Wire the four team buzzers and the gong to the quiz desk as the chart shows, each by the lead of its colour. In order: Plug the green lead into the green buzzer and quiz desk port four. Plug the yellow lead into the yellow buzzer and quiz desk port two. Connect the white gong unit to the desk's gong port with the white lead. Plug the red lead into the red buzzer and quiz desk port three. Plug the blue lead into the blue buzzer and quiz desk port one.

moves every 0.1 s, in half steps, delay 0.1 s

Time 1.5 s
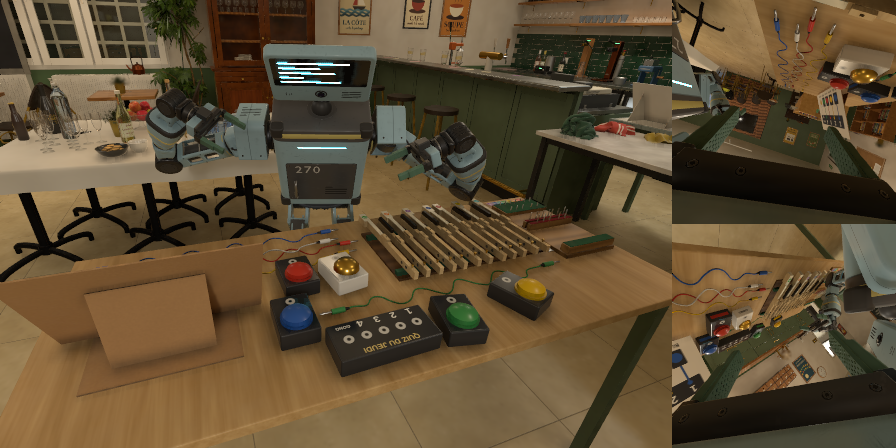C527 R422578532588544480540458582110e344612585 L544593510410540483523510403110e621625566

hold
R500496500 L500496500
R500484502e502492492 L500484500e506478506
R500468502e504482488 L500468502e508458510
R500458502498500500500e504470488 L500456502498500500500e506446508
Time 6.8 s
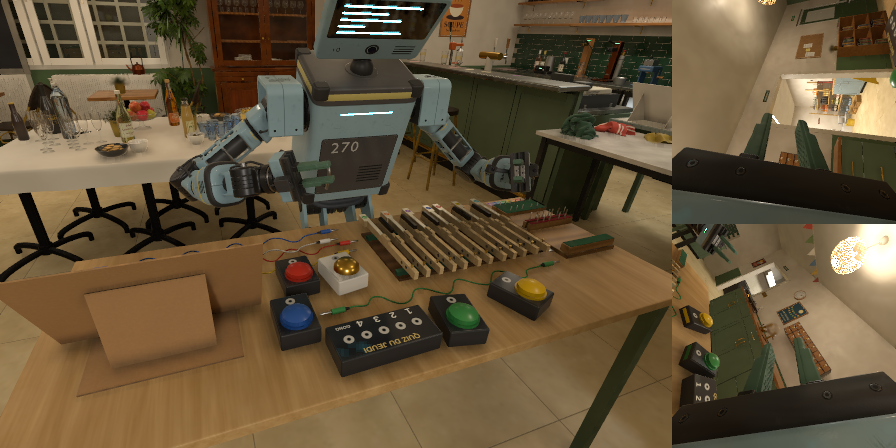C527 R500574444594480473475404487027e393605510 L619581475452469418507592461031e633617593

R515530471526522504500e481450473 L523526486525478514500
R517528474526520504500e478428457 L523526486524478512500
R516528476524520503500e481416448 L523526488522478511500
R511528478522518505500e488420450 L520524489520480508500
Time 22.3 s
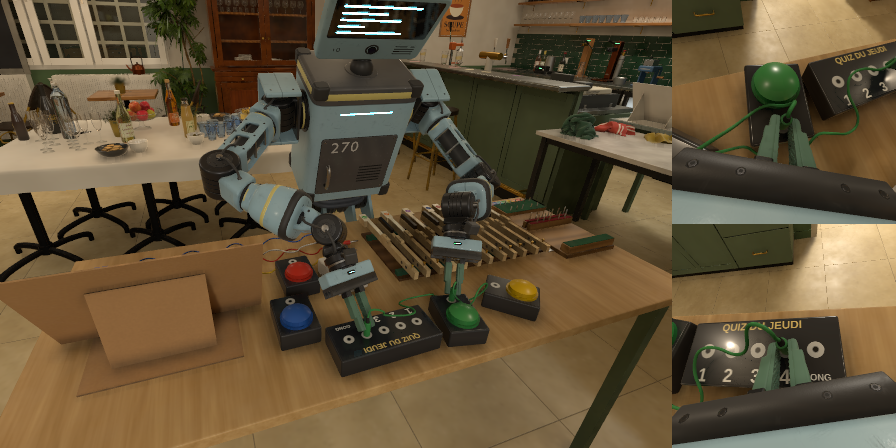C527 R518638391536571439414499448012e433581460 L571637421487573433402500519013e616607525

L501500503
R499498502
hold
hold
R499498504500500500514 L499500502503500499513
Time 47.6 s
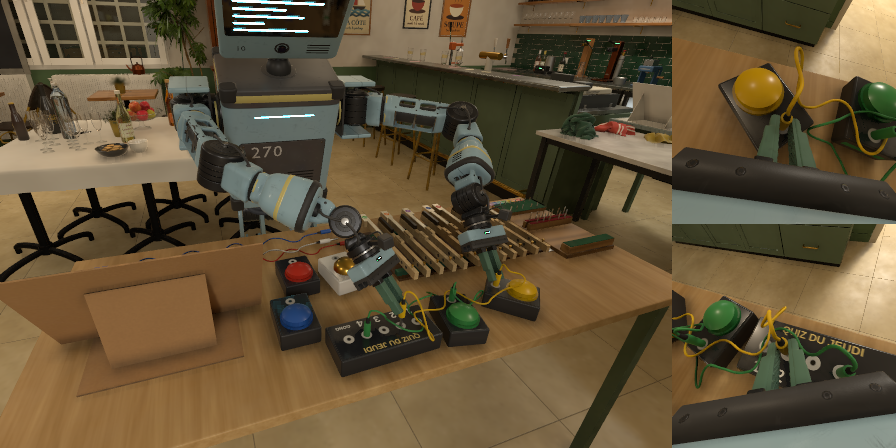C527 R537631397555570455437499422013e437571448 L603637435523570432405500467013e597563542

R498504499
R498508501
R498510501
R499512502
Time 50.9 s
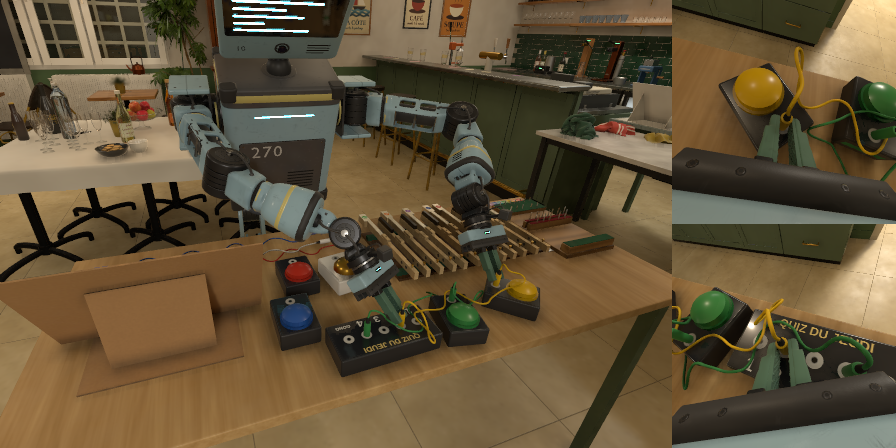C527 R537637397555570455437499422015e439576449 L603637435523570432405500467018e597563542

R500502500
R498500501 L499502504
R487488509 L497492510499500498500
R472472517 L493480517
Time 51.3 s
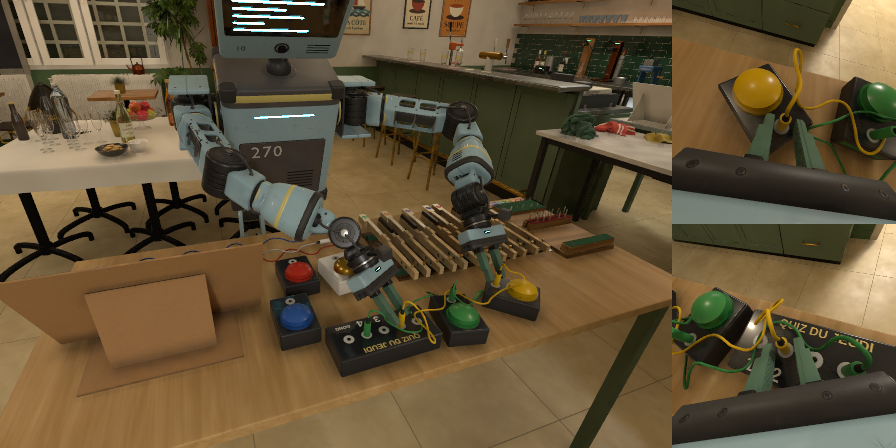C527 R537637397555570455437499422026e438576449 L602637436523570432405500467026e597563542

R452462527 L481470530
R433456536499500502500 L471464541
R412460543503494511500e415448462 L456468549507506498500
R395466546505488525500e413434470 L445472552516512494500
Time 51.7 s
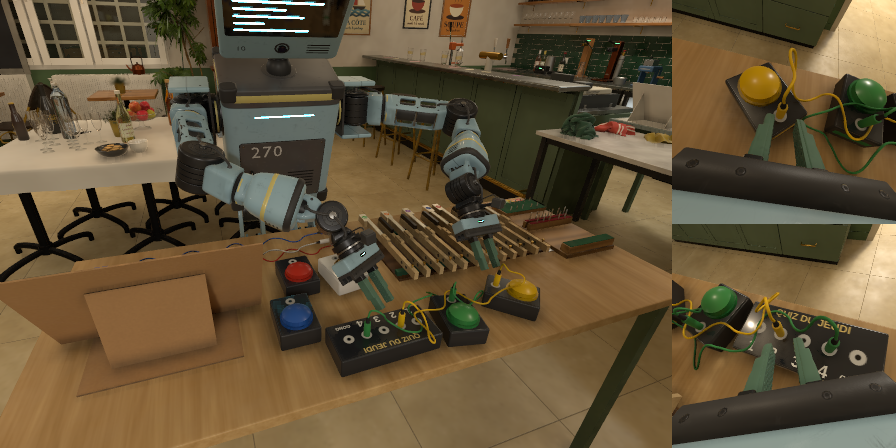C527 R527630403554570455437499422026e425570442 L599631442524569432406501467026e599562549

R382476544505486531500e415436479 L439480551526518489500
R378484545507484533500e419442486 L434488547531522486500
R375490542507484533500e421450493 L427494547533524487500
R375492540507484533500e421454499 L424498546533524487500
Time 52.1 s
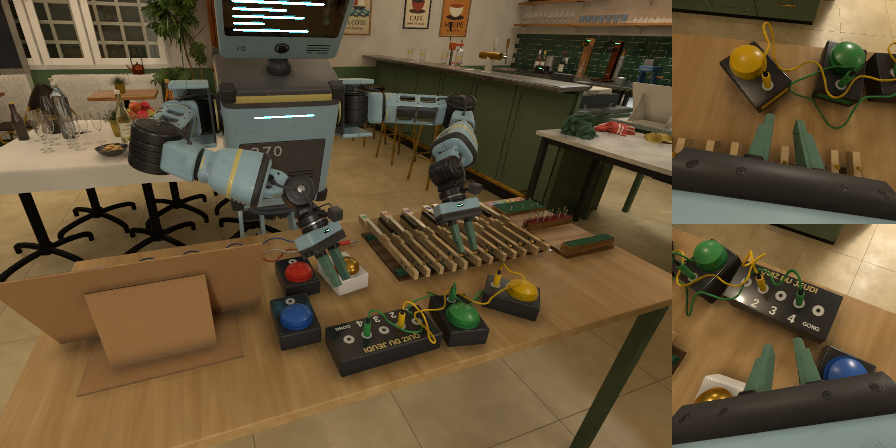C527 R503624413543582462446490416026e406556437 L586626453522578441403512480026e600558554

R374494538507486531500e424462504 L420502545533524487500
R372500537505486531500e418464509 L418506542533524487500
R373502535506486529500e419470513 L418508542533524487500
R373502533506488529500e418474517 L419510541531522486500
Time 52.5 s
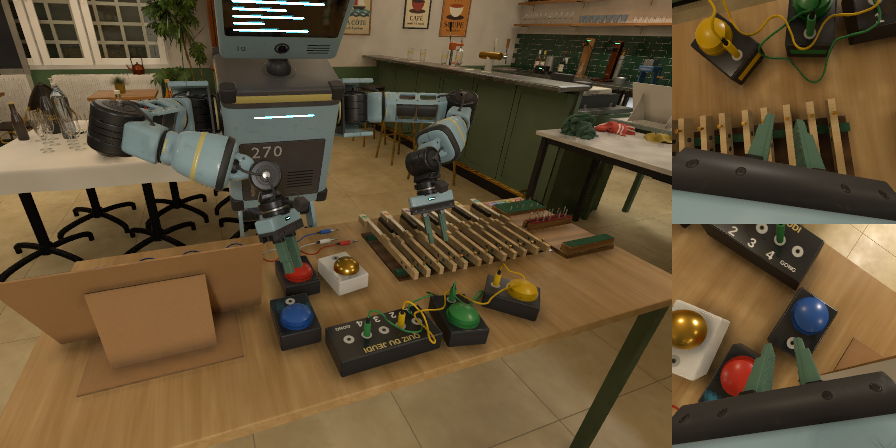C527 R472622422526592470460482410026e383546438 L567626464522589459403526504026e598554545

R371504533506488529500e420480522 L419512541529522486500e479482423
R372506531507488527500e419484526 L419512541529522486500e473482417
R372506529507488527500 L420512539529520488500e466486413
R371508528506488529500 L420512539529520488500
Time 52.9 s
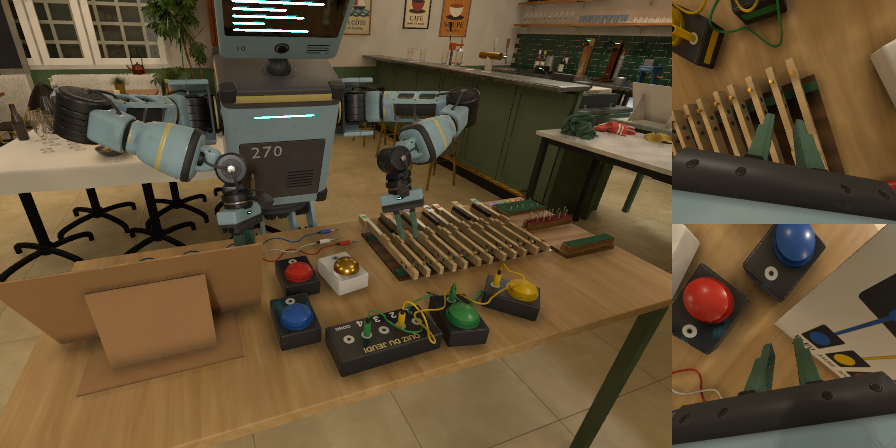C527 R448623428512596475470479407026e370543442 L551629472525593473408532523026e594551532

R369508526504486528500 L422512539529520488500
R369510526505486526500e410524548 L422514539529520488500
R372510524505488526500e408536556 L422512537529520488500e432504407
R370512524507488527500e413544562 L422514537529520488500e422508410
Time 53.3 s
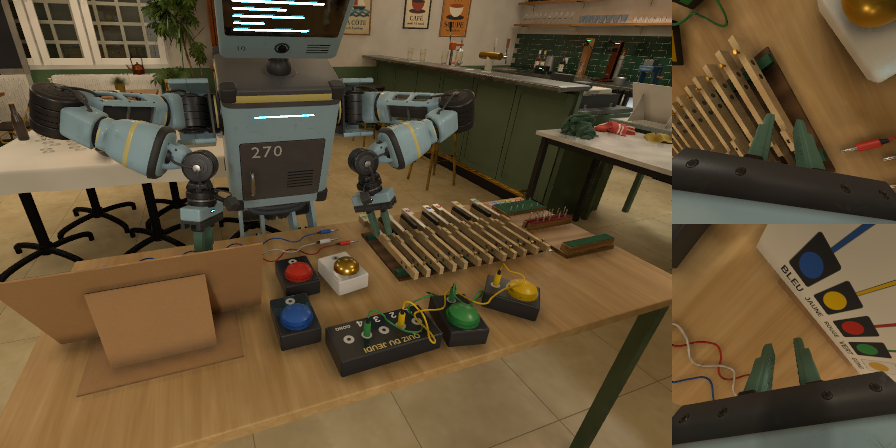C527 R420625434495597478484478404026e351545451 L534632480531594488416533544026e584551512

R373512521506488529500e419540570 L423512535529522488500e414512416
R373516521504488528500e425544576 L424516538531522486500
R371514520504488528500 L426512538531522486500
R371516520505486531500 L428514539533522487500
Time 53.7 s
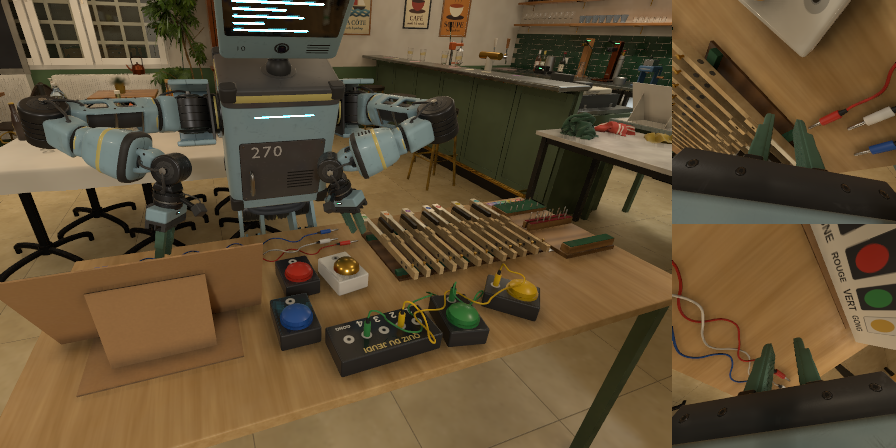C527 R393628440478596480497479402026e333554467 L516635489540591503428529564026e565554493

R371516520505486533500 L433512534533524487500
R369520519506486535500 L440514532533524487500
R371522518508484538500 L450512529531524486500
R376524517507480540500e476506566 L457510525531522486500e413516476
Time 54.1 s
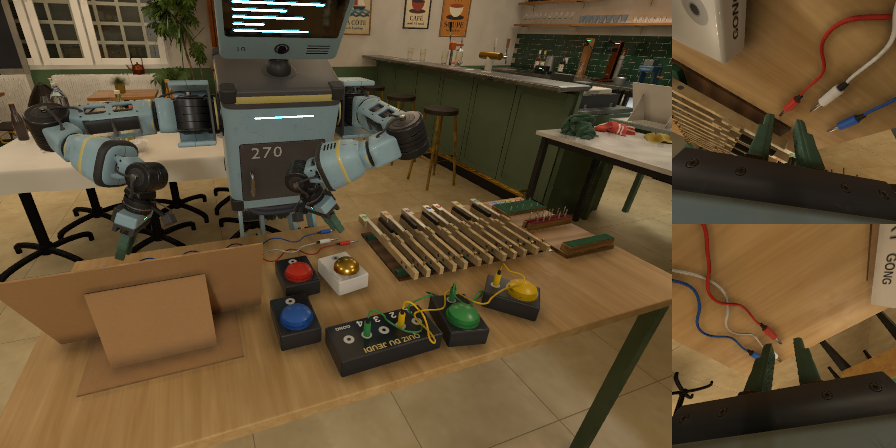C527 R364631444458589481511485402026e320561486 L502638497551584517444518581026e545562482

R394524514507480540500 L470508518529520488500e422498483
R414526510507482540500 L480506511524518488500e440502491
R444524504505486531500 L488508507517514493500e462512495
R472522502503490520500 L492508506512508495500e478514498
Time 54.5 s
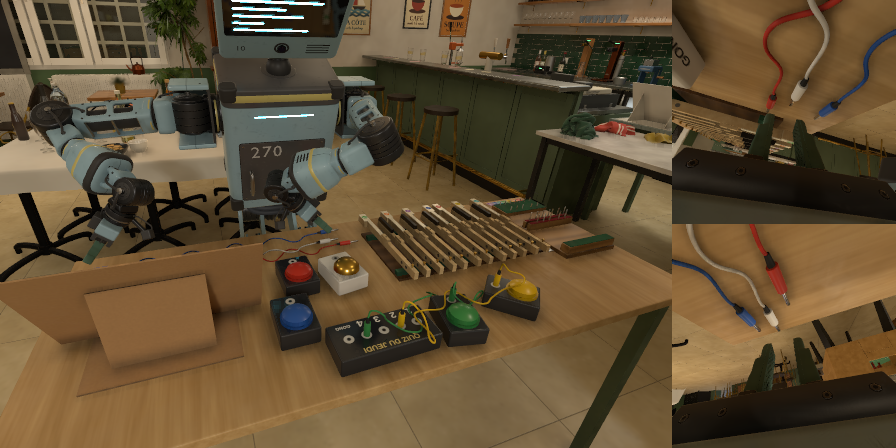C527 R341637448437575479528496404026e317562496 L494640501563574525459504591026e528564478

R487514502501496511500 L497504503507504498500
hold
R500502500 L502502501
hold
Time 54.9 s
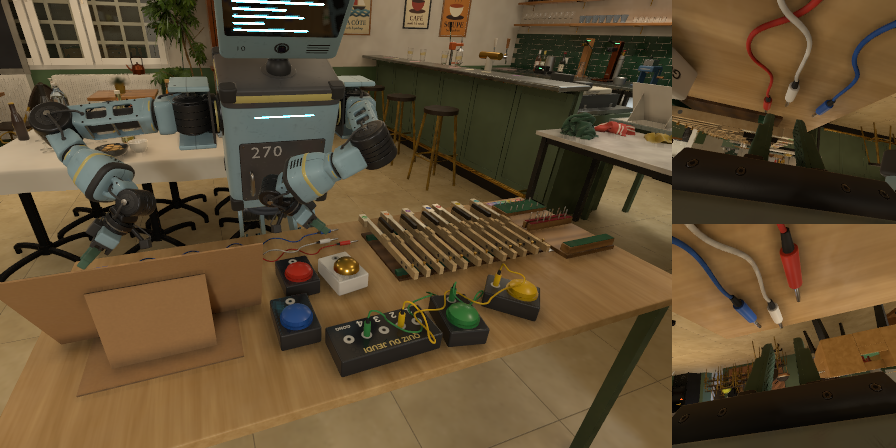C527 R337640448432569477532500405026e318562494 L493641502566571526463500593026e525566478

L500500500
hold
R502506501 L500506500
R503518503 L498518501500498500500
R503532505501498498500 L497530503
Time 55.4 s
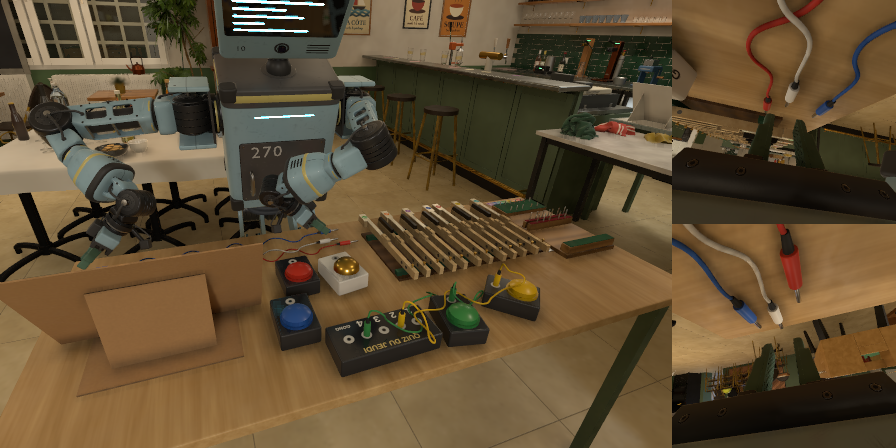C527 R337640448432569477532500405026e318562493 L493641502566571526463500593026e525566478

R503542505 L497538503500498500500
R503540505 L498538501
R502530501 L499530502
R500520500 L500520500
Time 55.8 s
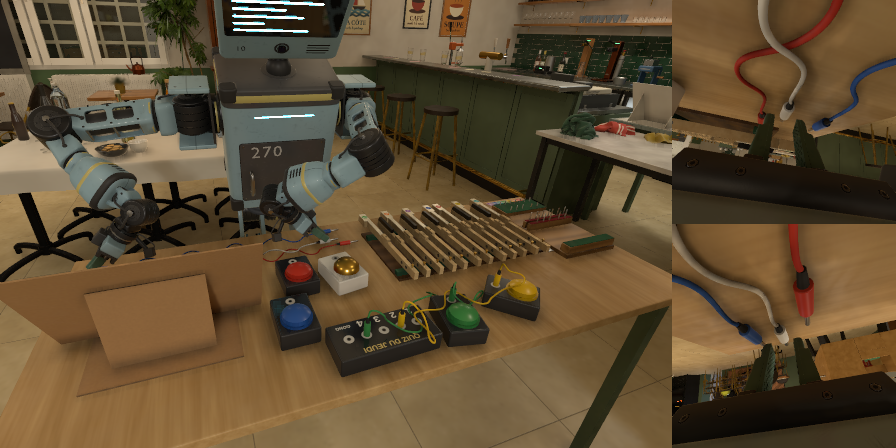C527 R338648449432570476533500406026e320563488 L493649503565571528461500592026e524572478

R500512500 L500512500
R500506500 L500506500
hold
hold
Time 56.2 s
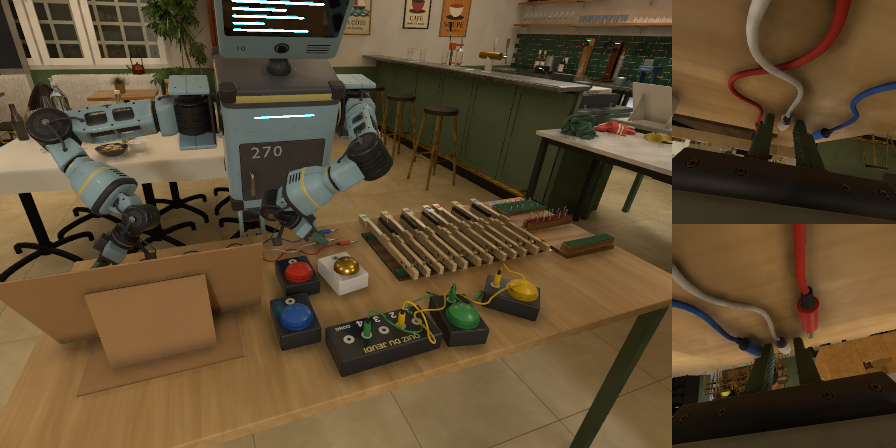C527 R338651449432570476533500406026e321564486 L493652503565571527461500592026e523574479

R500500500500500500474 L500502500500500500474
hold
hold
hold
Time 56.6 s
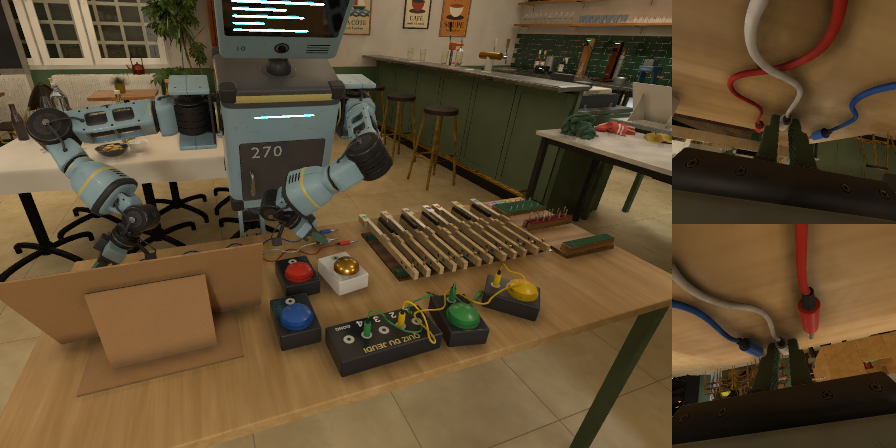C527 R338651449432570476533500406013e321564486 L493652503566570527462500592013e523574479

hold
hold
R504474495 L501474498
R507442490 L501442496500500500500
R517410484 L506410493e514434494
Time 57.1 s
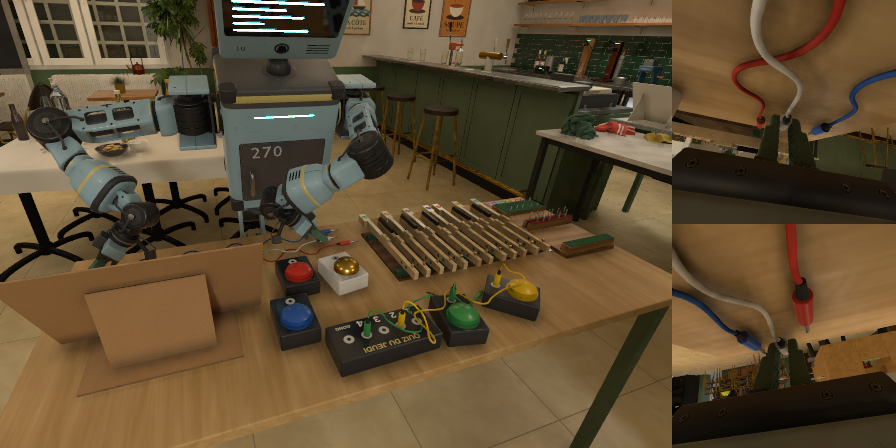C527 R339647448432570476533500406012e320564487 L493648502565571527461500592013e523572479

R528392477 L513392491e516396494
R540386472498506493500 L519386485494498505500e528380504
R551390467494512484500 L522390483490494512500e547370518
R562396466492516479500 L524398482487492517500e562384531
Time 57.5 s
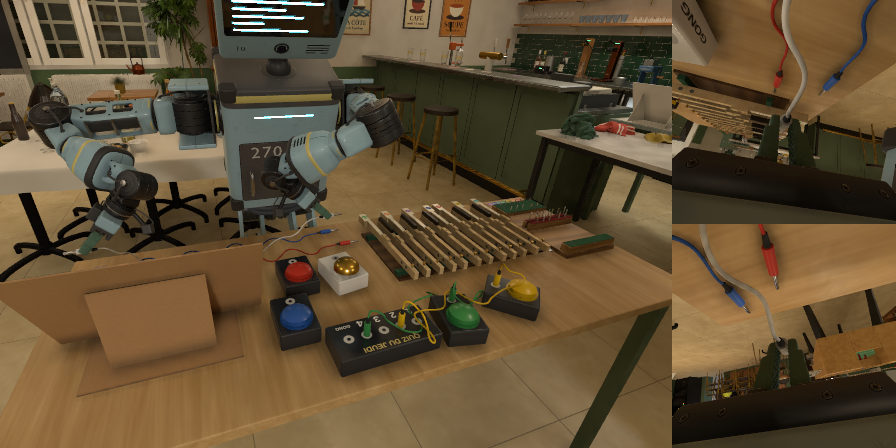C527 R346624443435573477530497405012e318561492 L496625500563573525461502592013e528552478

R569406466492516477500 L526408483484492518500e576410539
R565420469492514479500 L524424482487492517500e570436540
R559438476493512483500 L522442483490494514500
R556446479494512484500 L519448485490494512500
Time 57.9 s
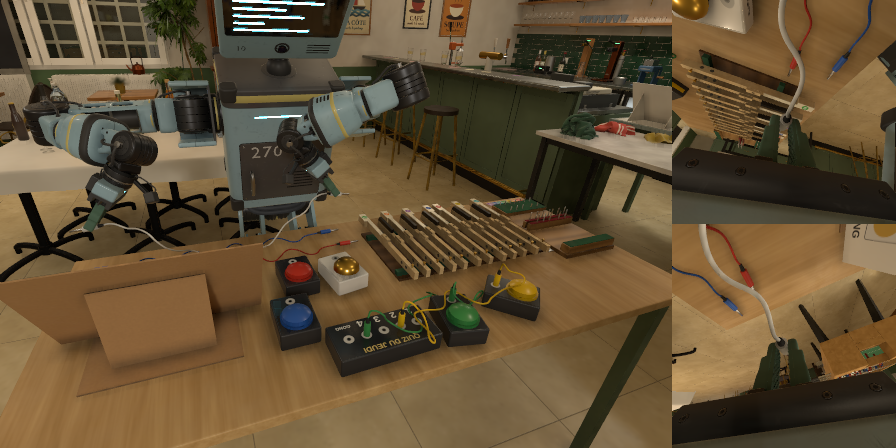C527 R360605437446581479518487403012e321558485 L501606496551583520455506589013e543532486

R568440476493512481500 L522442482488494513500
R588430472492514479500e543456433 L526434476485494516500
R603428470492516477500 L530432476484492518500
R609432472491518474500 L531436474484492518500
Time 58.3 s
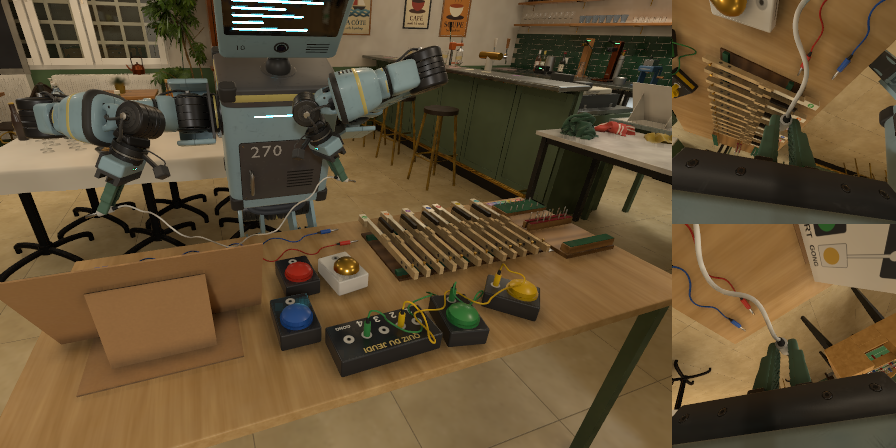C527 R377591431456587479506480402012e328552473 L506592492541590513450510586013e556524495

R610442474491516474500 L529444473484492518500
R612444475491516474500 L525446472484492518500
R616448476492516477500 L523452471484492518500
R620452475490516476500 L523458471484492518500
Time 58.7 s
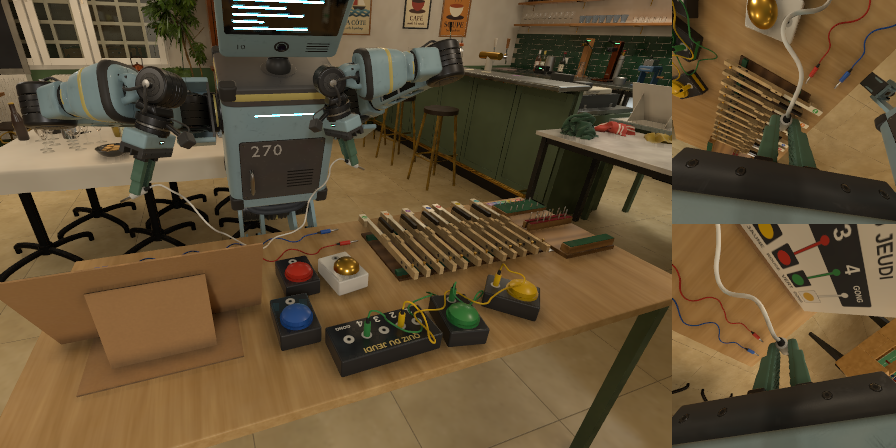C527 R401578425470593478489474404012e343543458 L512580485527596504444512582013e569520508

R623460474491516474500 L521462471484492518500
R624466475491516474500 L517466470484492518500
R624470475489516474500 L515474469484492520500
R624476475489516474500 L514480469482492520500
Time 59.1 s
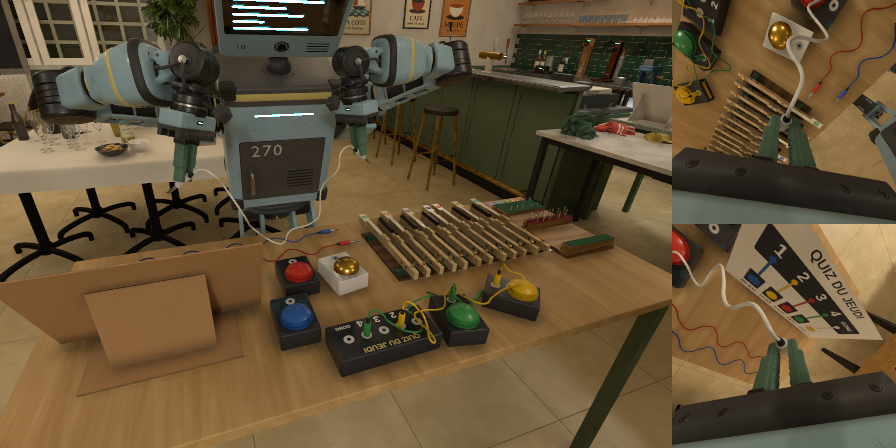C527 R428569420484596475472471408012e361536447 L517572479513599494437513577013e578521517

R629484474490516472500 L509484469482492520500
R629492472490518470500 L505490468482492520500
R628500469488518469500 L501500469481490521500
R627510467486518469500 L498510470480490523500
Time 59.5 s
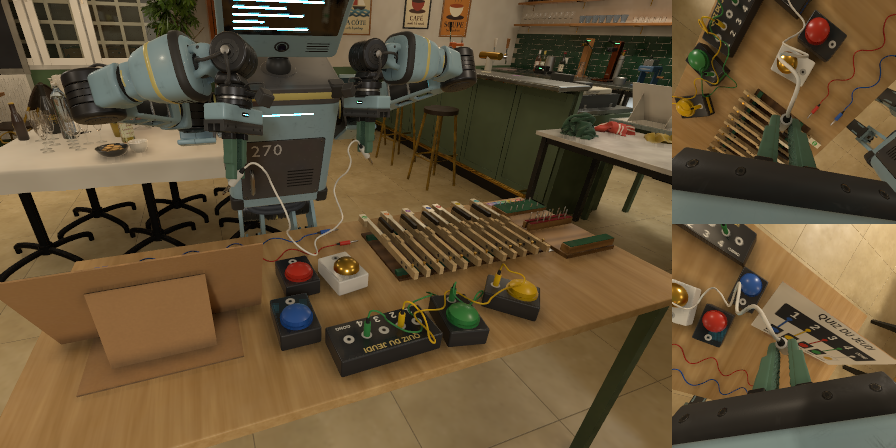C527 R457566414501595469454473416012e381534441 L519569472499598480430513571013e584525523

R624522464487520467500 L493520473478490525500
R623534459487522467500 L487532473478490525500
R614550455487522465500e558466509 L481546473478490525500
R604564452486522464500 L477558479476488526500
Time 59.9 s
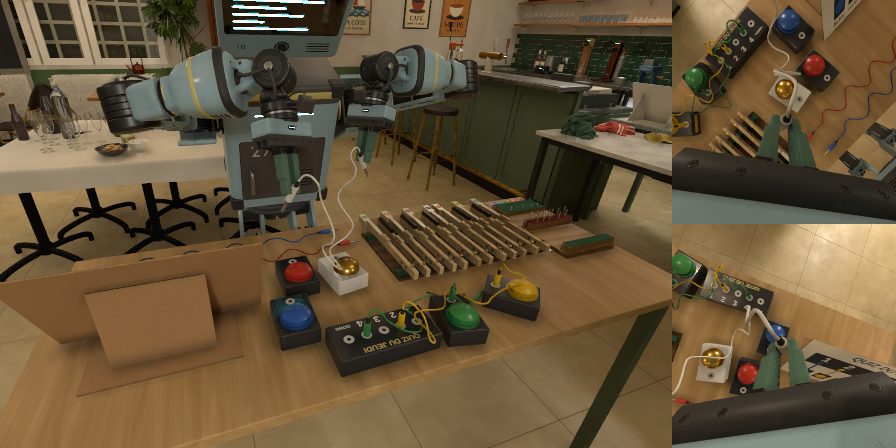C527 R484572406517590460436479426012e398539438 L517574466483592465423510563013e589532528

R586574449484524462500e538520499 L473570486476488526500
R574594453486522462500e536558490 L470584487476490526500
R554604451487520465500e524572488 L469596491478490525500
R540612456486520469500e519580491 L468604497478490525500
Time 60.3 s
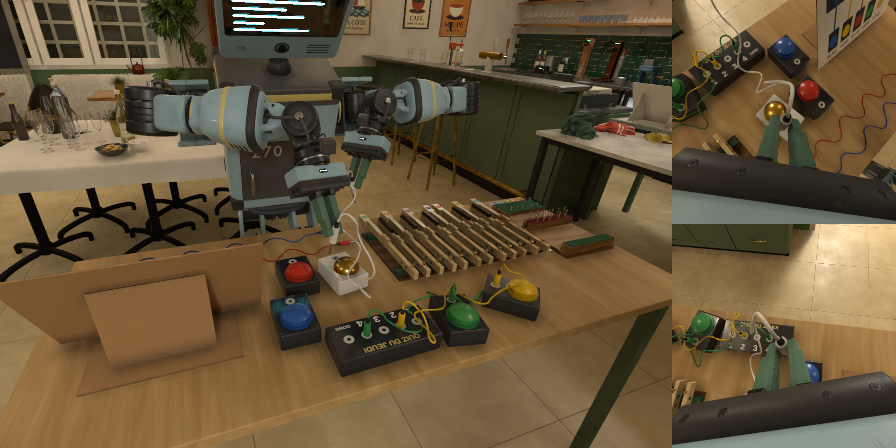C527 R502589396531579447420492441013e409540439 L511590462470580448417505555013e593545531

R529606465488514476500e520574496 L470600502484492518500
R521604473494508486500e521568500 L472596504491496510500
R511592478 L476586503
R505578483 L483574501
